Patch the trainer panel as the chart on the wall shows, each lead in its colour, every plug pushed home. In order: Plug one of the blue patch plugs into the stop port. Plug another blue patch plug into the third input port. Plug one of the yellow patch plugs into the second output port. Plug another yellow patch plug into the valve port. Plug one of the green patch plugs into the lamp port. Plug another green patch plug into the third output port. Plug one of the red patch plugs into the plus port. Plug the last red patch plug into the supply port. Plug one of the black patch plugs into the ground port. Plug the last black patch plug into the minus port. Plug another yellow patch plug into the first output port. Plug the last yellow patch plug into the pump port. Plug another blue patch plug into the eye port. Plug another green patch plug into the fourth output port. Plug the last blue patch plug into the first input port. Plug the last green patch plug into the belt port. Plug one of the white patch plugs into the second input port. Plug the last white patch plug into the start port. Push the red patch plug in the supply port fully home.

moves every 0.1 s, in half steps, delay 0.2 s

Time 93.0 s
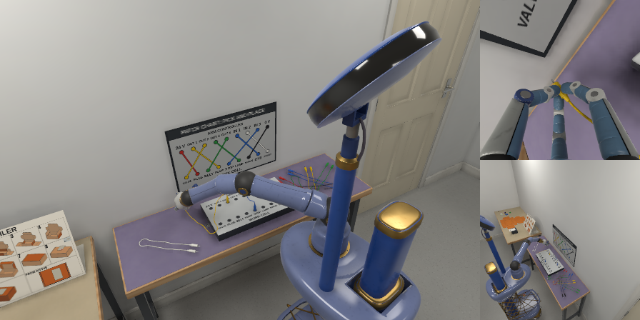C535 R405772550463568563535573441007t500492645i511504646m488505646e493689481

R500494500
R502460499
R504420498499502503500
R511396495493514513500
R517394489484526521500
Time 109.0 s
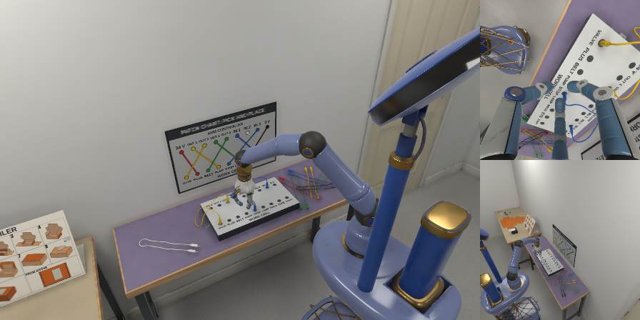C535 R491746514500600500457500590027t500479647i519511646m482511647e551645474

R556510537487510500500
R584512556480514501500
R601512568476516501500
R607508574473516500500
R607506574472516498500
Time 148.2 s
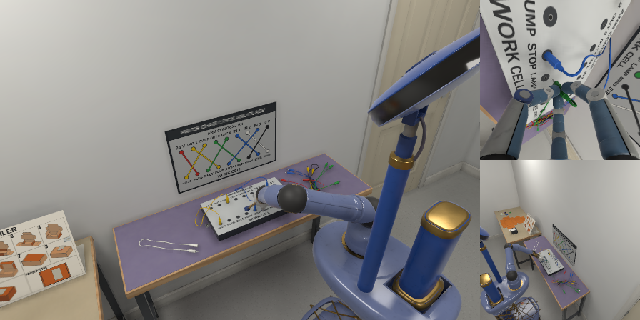C535 R511767540500574567499433574006t500491644i512505646m489503646e530671436

R507504496
R512508492i492497496
R510506493
hold
R500502500
hold
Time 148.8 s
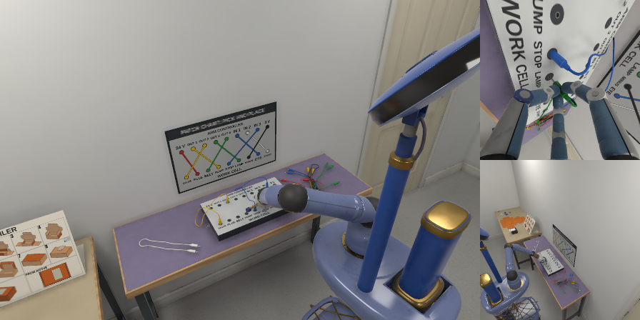C535 R513768539499574567499433574006t500491644i513505646m489503646e530670436

hold
Ri491498496
hold
hold
hold
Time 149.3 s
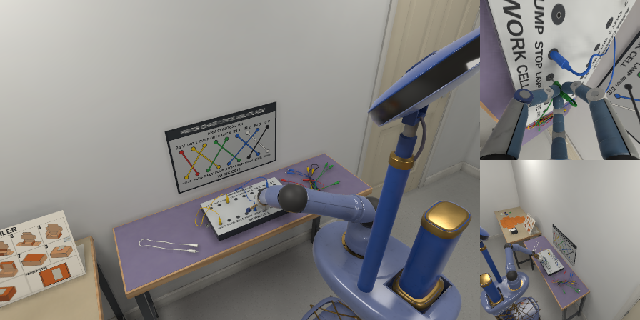C535 R513768539500574567499433574006t500491644i513504646m489503646e530671436

hold
R501502502
R501506502
R500508500
R500506500
R500506500
R502506499
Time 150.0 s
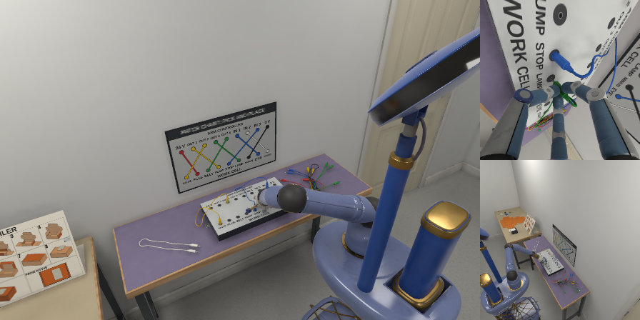C535 R513769539500574567499433574006t500491644i513505646m489503646e530671436

R502504499
hold
hold
hold
hold
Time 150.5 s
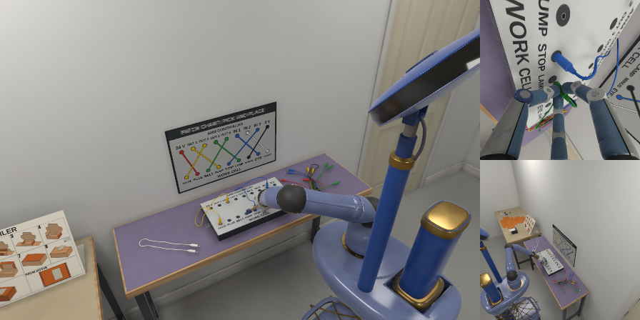C535 R513770539500574567499433574006t500491644i512505646m489503646e530672437

hold
R500504500t500503498i489496494m512497494
R500506500t500504498i488495494m513497494
R501508502
R499508503i488495494m513496493
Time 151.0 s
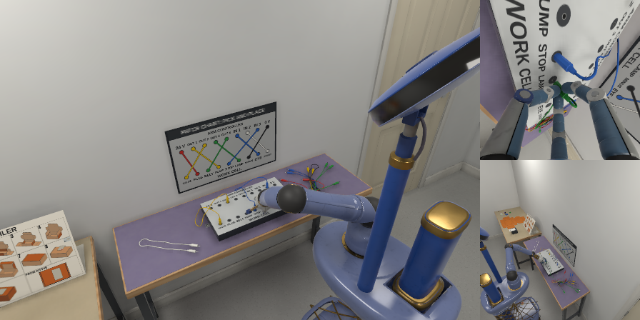C535 R513770539500574567499433574006t500492644i512505646m489503646e530672437

Ri488496494
R500504500
Rt500501500i488497494m512496494
hold
Ri491498496m509497496
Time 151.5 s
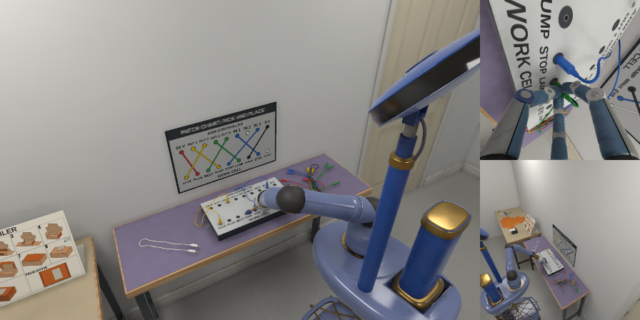C535 R513772539499574567499433574003t500494643i512504646m490503646e529673437

Rt500500499i498500500m503499499
Ri501501500m499501500
Rt500499500i502501501m498501500
Rt500498500i503502500m498502500
Rt500497500i503502500m497502500
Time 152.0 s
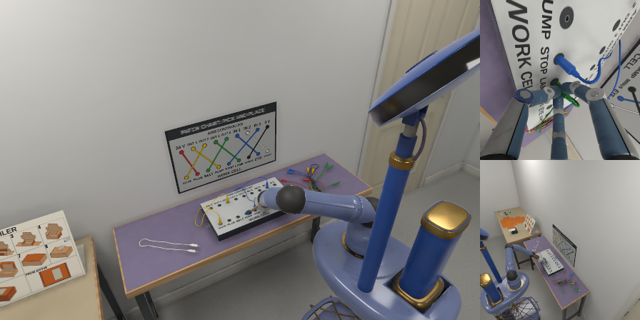C535 R513772539500574567499433574004t500493643i512503645m489503646e529673437

Rt500493501i505504500m494504500
Rt500492502i505506501m495505501
Rt500492503i503505501
Rt500494502i500503501m499503501
R500498500496502502500
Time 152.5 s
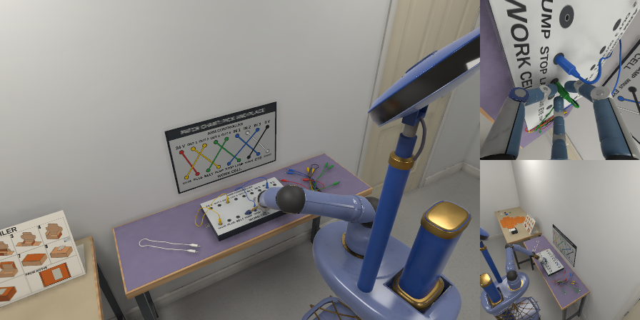C535 R513772539500574567499433574018t500485645i518508646m484507646e529673437

R500492504477520507500
R498486510454538514500
R496482515438550520500m499501500e515456606
R497480517435554522500
R498480514438550520500
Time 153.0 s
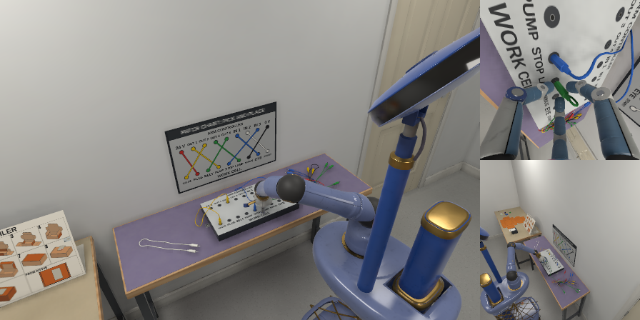C535 R513771540505587549518451585023t500481646i517510647m483509647e530668445

R499482512446542518500
R500486509460530513500
R500492504473520509500
R499496503485510505500
hold
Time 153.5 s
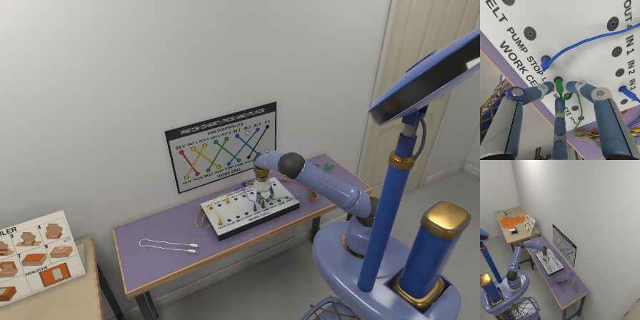C535 R512767541501600505554495584023t500481646i517510647m483510647e534664471

hold
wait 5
R503500501t500504501i496497500m504498500
R505500502
Rt500504500i495497500m504497500
Rt500506500i495497500m505497500
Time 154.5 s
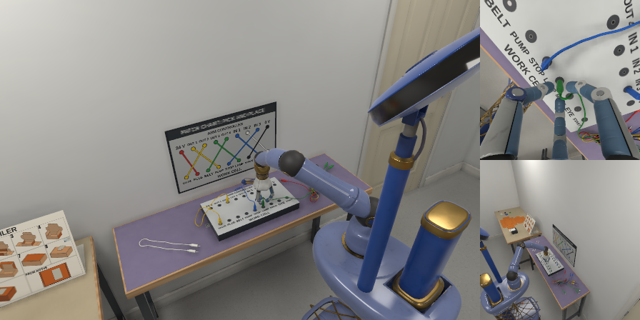C535 R512767542500600500556500583022t500481646i516510647m483510647e535664475

Rt500506500i495497500m505497500
R500502500t500505500i495497500m505497500
Rt500506500i495497500m505497500
Rt500501500i499500500m505497500
R502504499t500504498i495497497m504498497
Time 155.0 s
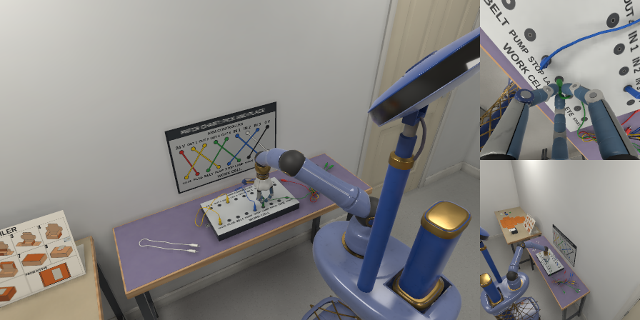C535 R512767542500600500556500583006t500489647i510505647m490506647e535664475

R502508499t500509495i488493492m511494493
R499512498t500514492i482490488m516491488
R499516498t500514492i481489487m517490488
R500520500t500514492m518490488
R502522499
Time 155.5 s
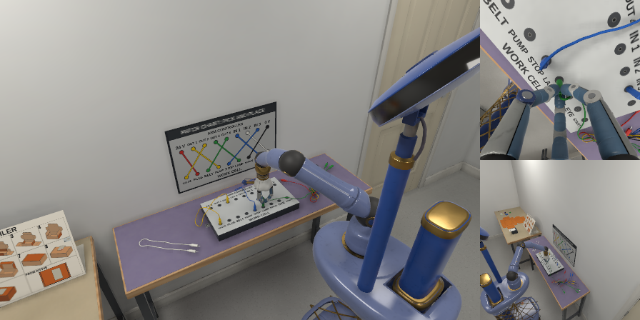C535 R512768542500600500556500583002t500491647i508505647m492505646e535664475

R500518500
hold
hold
hold
hold
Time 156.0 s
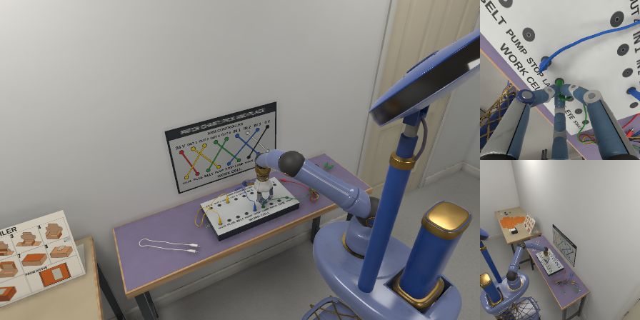C535 R512769541499600501556500583002t500491646i508505646m492504646e535665475

R500512500t500512493i484491489m515492490
R500508500t500502497i494497495m505497496
R500506500t500491500i506504500m493504500
R500504500t500488501i510506501m490506501
R502498499t500488501i512507501m489507501
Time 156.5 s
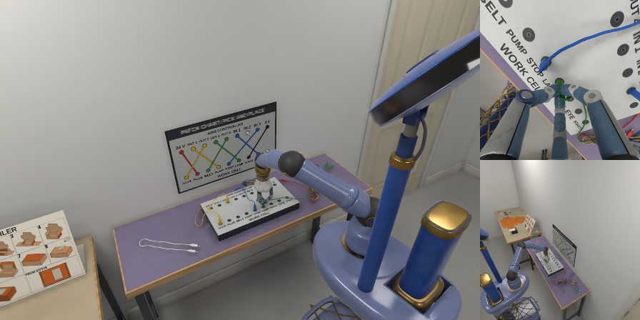C535 R512769541500600500556500583002t500491646i508505646m492504646e535665475

R501490502i509505501m492505501
R500480500t500498500i503502500m497502500
R500470500
R502454499t500501500i499499500m501500500
R503442501e511478486
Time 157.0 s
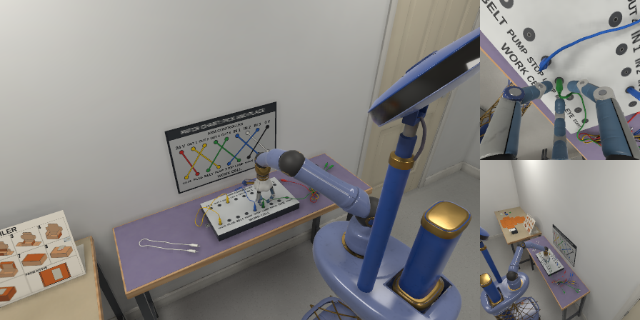C535 R513768542500600500556500583028t500478646i519511646m481511646e535664475

R513436507502486495500
R526438512502470490500
R538454517504458487500
R547470523504450485500
R554484527502444481500
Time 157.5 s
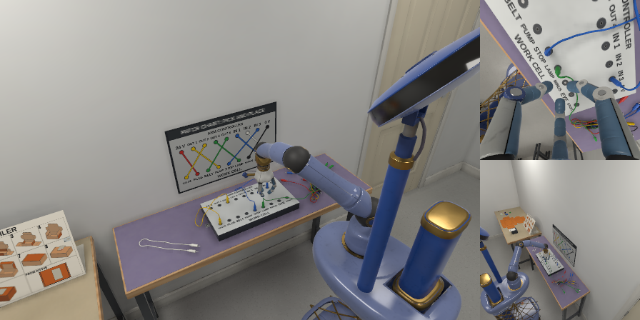C535 R515753543503600501547497588027t500478646i519511646m482511646e539657472

R562488529501444479500
R566490529501444479500
R570492532500444478500
R572496533497444477500e508494512
R572498533496446478500
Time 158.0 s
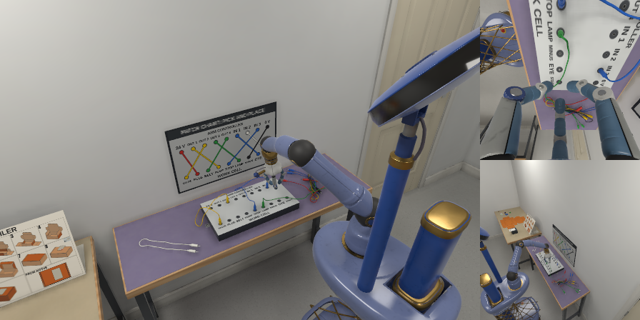C535 R530748550515598508499492600027t500478646i519510646m482511646e544653474

R572498533495448476500
R575498534494448474500
R576500536492448475500
R578504535489448474500
R579506537488448472500
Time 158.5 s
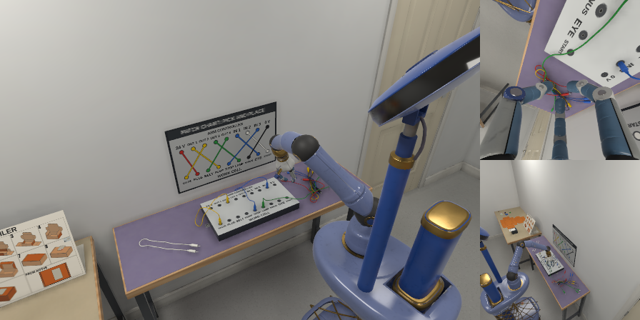C535 R550747559530594516451501587027t500478646i518510646m482511646e547651479

R577506537488450472500
R576508536486450471500
R575510534484452472500e504512527
R575512534483452471500
R572516533482452469500
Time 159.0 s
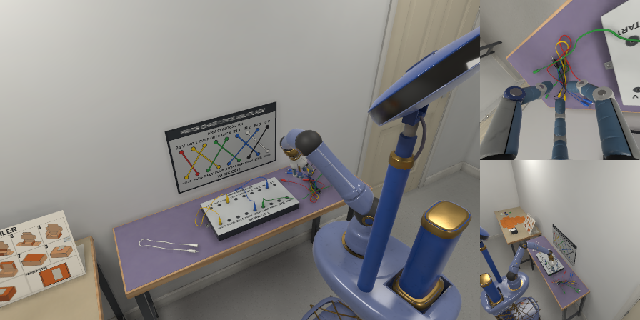C535 R571748569542588522420525554027t500478646i518510646m482511646e551651486

R570522532480454470500
R568528533479456468500
R565534532479456468500
R562542529478456469500
R557558525475458468500
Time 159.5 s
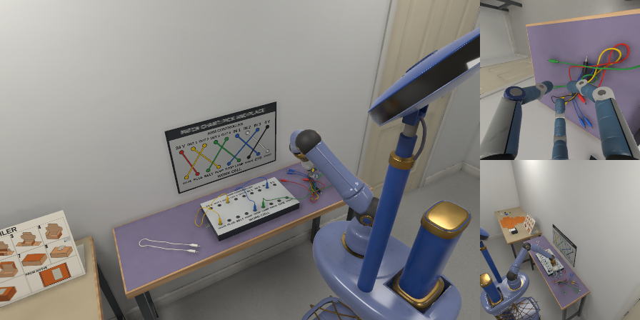C535 R590753578554579528416554510027t500478646i518510646m482511646e552656495

R553572525477462467500
R539578521484472477500
R527572513491484487500
R517556507497492495500
R509540504
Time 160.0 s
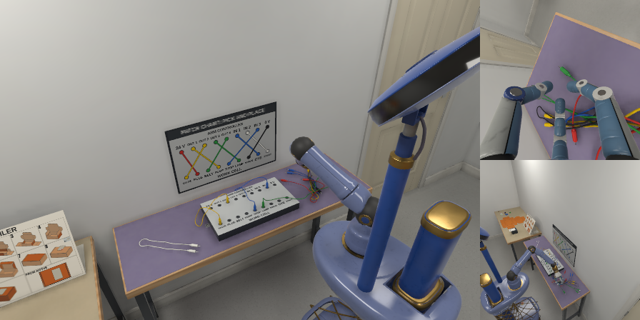C535 R605769585564569533437572471027t500478646i518510646m482511646e550671506

R504522503
hold
hold
hold
hold
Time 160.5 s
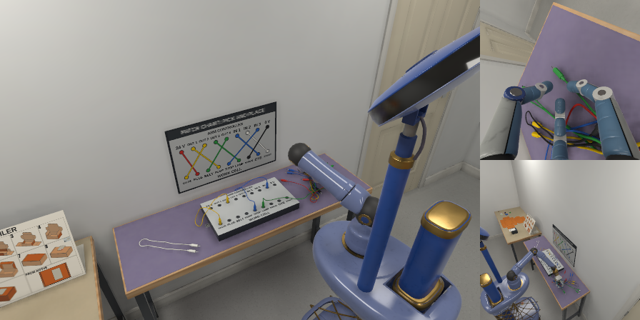C535 R607778587565568534440573468027t500478646i518510646m482511646e549679509

hold
hold
R499498498
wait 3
R523506511
R546516520
R552526523500502500500
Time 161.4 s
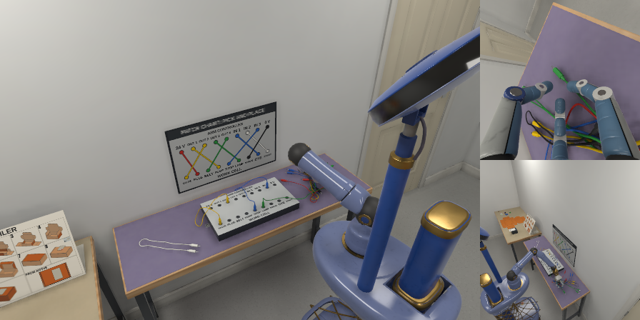C535 R607778587564568535440573468027t500478646i518510646m482511646e549678509

R541532520
R526532512
R514528506
R505516502
R502506499
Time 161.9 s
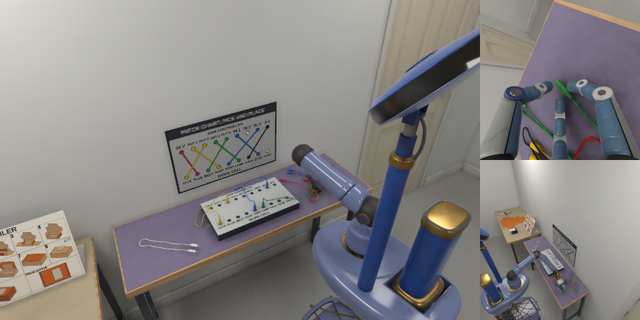C535 R617784591565568534439573468027t500478646i518510646m482511646e554685516

Ri500502501m499502501
Ri500503501
Rm499503502
Ri501504501
Ri501505501m499504502
hold
Rt500503500i498502501m502502501
R504506500t500508500i496500501m504499501
Rt500505500m504499500
R504508500t500505500i495499500m505499500
